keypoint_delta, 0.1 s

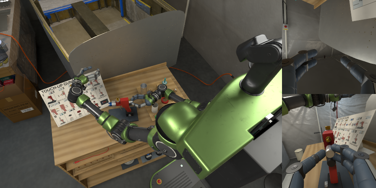R -67 1016 717, -99 0 -14, -14 4 99, 11, tips 0 -15 145, 12 13 146, -12 14 146. L -315 818 835, 55 11 83, -84 4 55, 51, tips 0 34 145, 12 -33 146, -12 -34 146. Base. Camera 2066, -1 79 61, 100 1 0

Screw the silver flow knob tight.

R500499500499502511502501489t500508497i500494497m500492497 L500500500504500498496500503t500500500i500500500m500500500 B500500500
